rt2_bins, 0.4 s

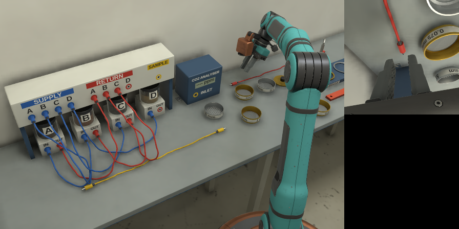R 719 -190 81, -6 50 -86, -99 -12 0, 20. Camera -466 633 1056, 69 -27 -67, -36 -93 1

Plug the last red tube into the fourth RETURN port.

0 128 129 128 128 128 128 209
